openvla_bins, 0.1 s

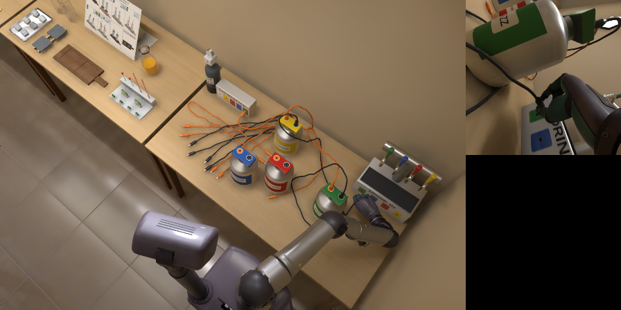R 557 194 1791, 10 -34 94, -68 -71 -19, 2, tips 15 34 124, 16 58 126, 7 45 63, -10 43 56, -22 42 51. Base. Camera 2588, -4 -42 -91

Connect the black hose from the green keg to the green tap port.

129 129 132 128 128 128 0 128 128 128 128 128 128 128 128 128 128 128 128 128 128 128 128 128 128
